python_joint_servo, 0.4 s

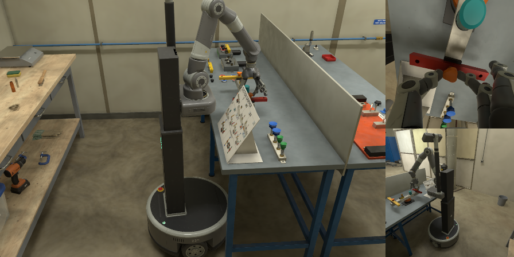R joints -19 10 2 130 -20 48 7, 424 117 165, 1 -8 -100, 99 13 0, 28, tips 0 -27 175, 30 98 175, 0 25 178, -30 94 176. Torso joints 808. Base. Camera -217 -1758 1078, 12 85 -51, 99 -15 -1
arm.servo_j([-0.336, 0.171, 0.036, 2.276, -0.351, 0.834, 0.126])
arm.gripper.move(0.028)
arm.move_thumb(0.000, -0.027, 0.175)
arm.move_index(0.030, 0.098, 0.175)
arm.move_middle(0.000, 0.025, 0.178)
arm.move_ring(-0.030, 0.094, 0.176)
torso.move(0.808)
base.move(0.000, 0.000, 0.000)

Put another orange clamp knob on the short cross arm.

arm.servo_j([-0.400, 0.207, -0.067, 2.230, -0.266, 0.902, 0.879])
arm.gripper.move(0.013)
arm.move_thumb(0.000, -0.004, 0.167)
arm.move_index(0.030, 0.097, 0.176)
arm.move_middle(0.000, -0.011, 0.161)
arm.move_ring(-0.030, 0.094, 0.177)
